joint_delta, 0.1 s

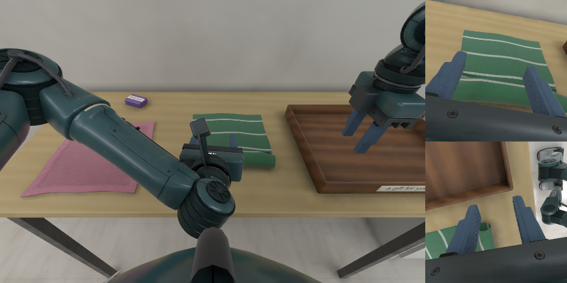R joints 94 65 -78 113 -82 103 -40, 403 -293 166, -1 0 -100, -100 1 1, 40. L joints 94 9 -113 128 -164 107 117, 433 -3 135, 95 -6 -31, -7 -100 -3, 70. Torso joints 365. Base. Head 0 45. Camera 111 0 446, 71 0 -70, 0 -100 0

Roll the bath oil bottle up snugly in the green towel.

R504511503509501504499500 L500408444438520534601500 T499 B500500500 E501500
